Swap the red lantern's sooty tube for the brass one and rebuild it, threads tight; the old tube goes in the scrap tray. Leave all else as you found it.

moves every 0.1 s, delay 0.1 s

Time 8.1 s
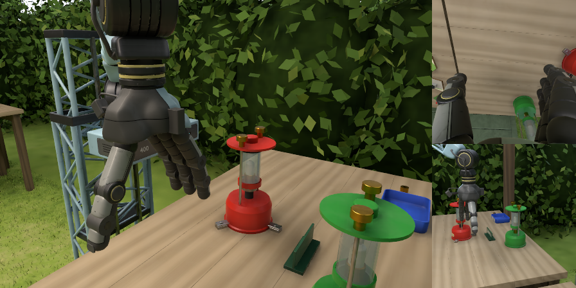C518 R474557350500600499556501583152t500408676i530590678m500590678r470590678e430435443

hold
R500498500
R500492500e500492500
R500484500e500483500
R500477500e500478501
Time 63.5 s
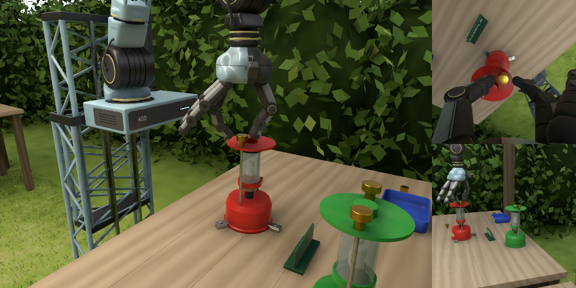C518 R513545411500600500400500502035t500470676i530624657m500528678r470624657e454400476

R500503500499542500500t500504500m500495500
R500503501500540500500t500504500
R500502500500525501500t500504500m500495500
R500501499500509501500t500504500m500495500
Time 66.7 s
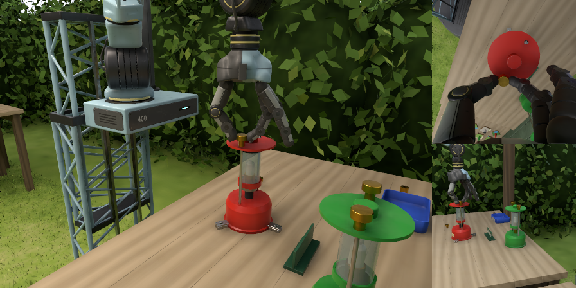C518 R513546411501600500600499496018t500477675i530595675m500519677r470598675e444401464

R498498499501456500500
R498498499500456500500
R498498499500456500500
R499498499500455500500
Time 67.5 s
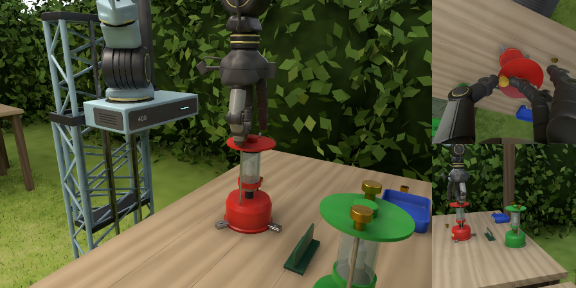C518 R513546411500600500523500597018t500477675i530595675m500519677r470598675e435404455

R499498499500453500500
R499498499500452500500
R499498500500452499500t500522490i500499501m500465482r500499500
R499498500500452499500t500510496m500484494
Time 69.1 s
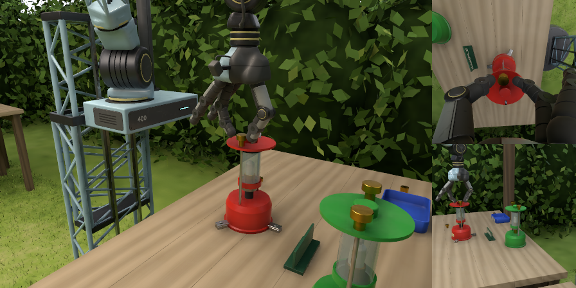C518 R513544411500600500433500575035t500470676i530621660m500528678r470620660e424409443

R500499499500548500500i500502498
R500500499500548501500
R500500500500547501500
R500500500499546501500i500503497
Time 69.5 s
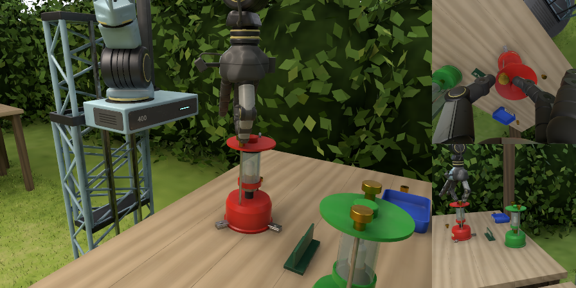C518 R513544411500600501501499600035t500470676i530622660m500528678r470624657e431405452

R500499500499546500500e510495512
R500499501500546500500r500500499
R499500500500545500500
R500500499500545501500r500501499
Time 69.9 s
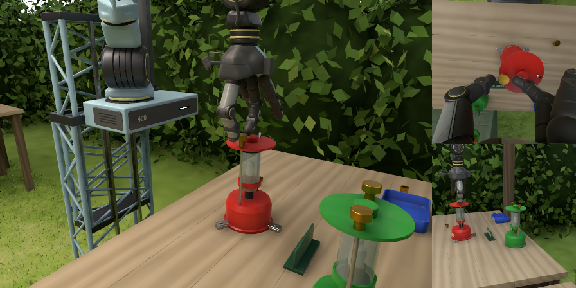C518 R513544411500600500566500575035t500470676i530622660m500528678r470623658e436402458

R500500500500544501500i500504496
R500500500500544500500
R500500500500544500500
R500500500500543500500i500503497
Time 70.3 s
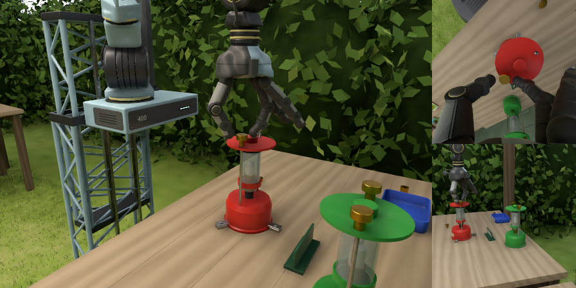C518 R513544410500600500599500517035t500470676i530622660m500528678r470625656e441401462

R500500500500543501500
R499500500500543501500
R500500500499544500500
R500500500499544500500e503499506
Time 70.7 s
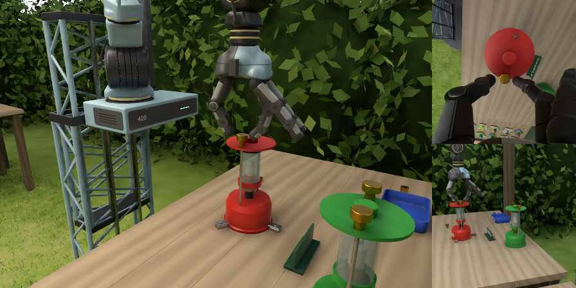C518 R513544410500600501592500460035t500470676i530621660m500528678r470625657e444400466

R500499500500543500500i500503497
R499500500500543501500
R500500501500542501500
R500500501500542500500i500503497
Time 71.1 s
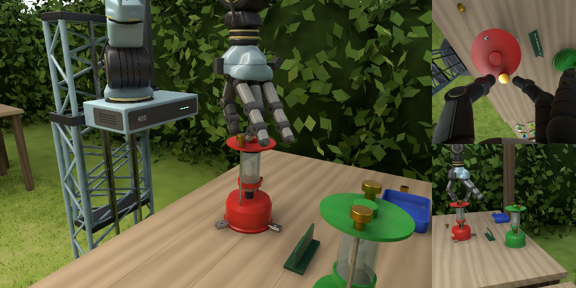C518 R513544410500600500539500408035t500470676i530620661m500528678r470625657e446400468

R500500500500542500500
R500500500500542500500i500503497
R501500500500542500500i500503497
R500499500499541501500i500503497
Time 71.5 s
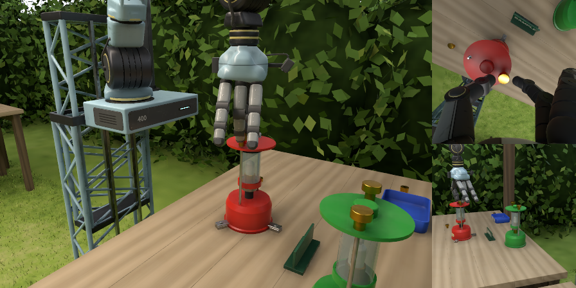C518 R513544411501600500476500403035t500470676i530619662m500528678r470625657e449400471

R500499500500541501500i500506494
R500500500500542500500
R500500500500542500500e502500503
R500500501500542501500
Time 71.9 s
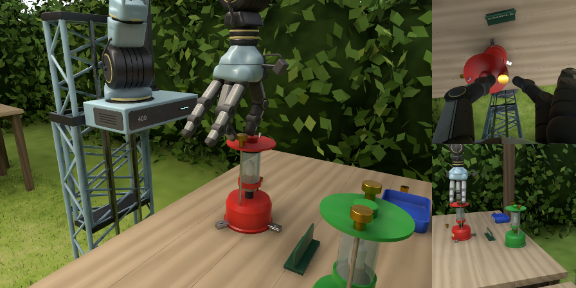C518 R513544410500600500423500437035t500470676i530618662m500528678r470625657e451400473

R500500500500542501500
R501501500499542500500
R500502500499542500500
R499503501500542501500t500502500m500498500
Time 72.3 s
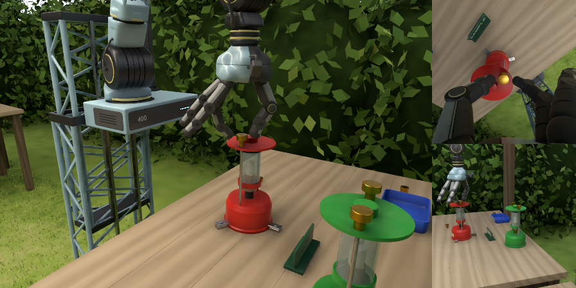C518 R513544411500600500400500496035t500470676i530619662m500528678r470625657e453400475

R500503500500542501500t500505500m500495500
R501503500500541500500
R500502500500532500500t500505500m500495500
R500501500500515500500t500505500m500495500
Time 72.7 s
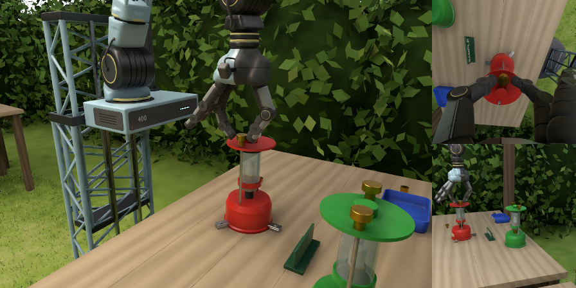C518 R513545411500600500417500555027t500474676i530619662m500524678r470625657e456400476

Rt500499500m500495500
Rt500499500m500495500
Rt500511496i500504496m500485494r500497503
R500500500500490500500t500523491i500501499m500471486r500493506
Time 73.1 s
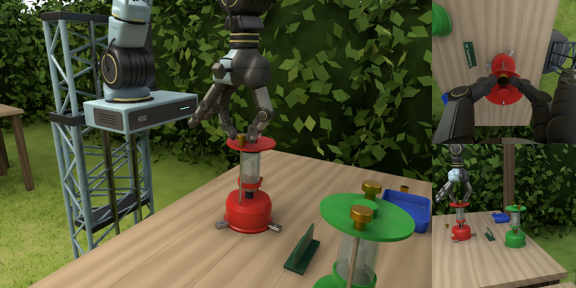C518 R513546411500600500421500561022t500474676i530619662m500520678r470625657e457400477

R500500500500473500500t500531486i500497502m500460477r500493506e495500495
R500500500500461500500t500529487i500495504r500492506
R499500500500458500500t500529487i500495503r500492506
R499499500500458500500i500497502r500492506
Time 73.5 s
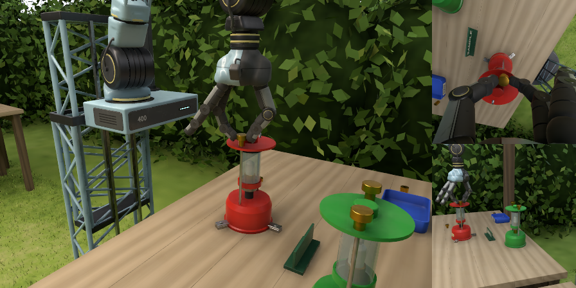C518 R513546411500600500403500522018t500477675i530612668m500519677r470616664e455400475

R499499500500458499500r500492505
R499499500500457499500i500501499r500492505
R499499500500457500500r500492505
R499499500501458500500r500492505
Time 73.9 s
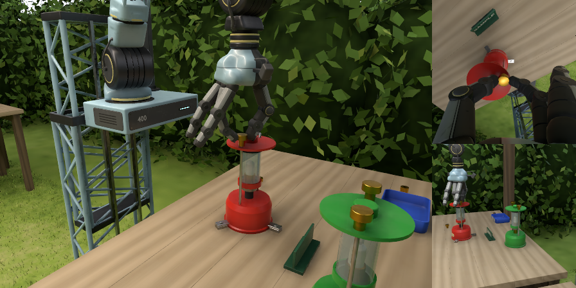C518 R513546410500600499409500459018t500477675i530605672m500519677r470606670e453400473

R499499500501458499500m500460477r500493504
R499499500500458499500e491500494
R499499501500458500500
R499499500500458500500
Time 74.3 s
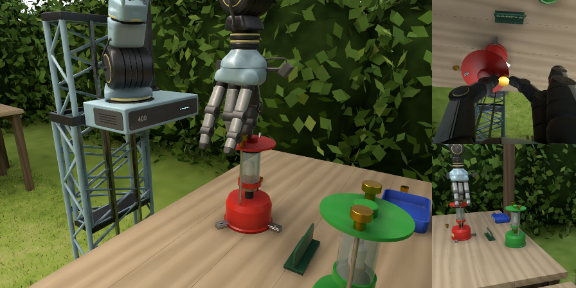C518 R513546410500600499445500416018t500477675i530603673m500519677r470599675e451400471

R499499500501457499500i500505497r500498501
R498499500501457499500
R498499500500458500500
R498499500500458500500
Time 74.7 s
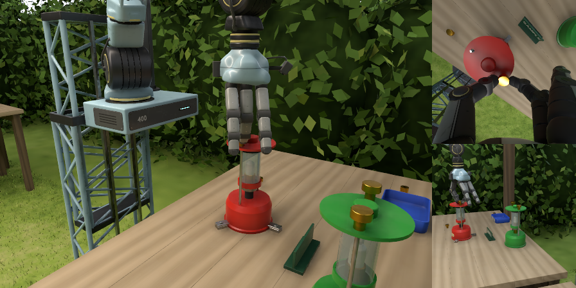C518 R513546410500600500515500401018t500477675i530607671m500519677r470597676e448400469

R498499500501458500500
R498499500501457500500e491501491
R498499500501456500500
R498499500501456500500
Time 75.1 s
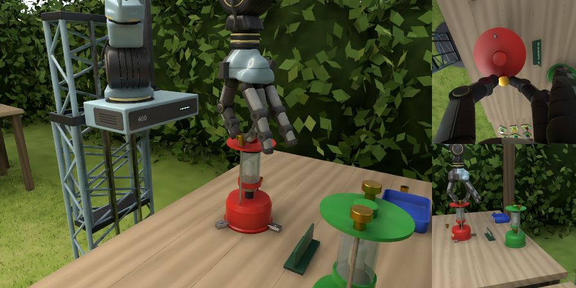C518 R513546410500600500572500431018t500478675i530608670m500519677r470597676e446401466

R499499500500456500500
R499499500500456500500
R499499499501456500500
R499499499501456500500
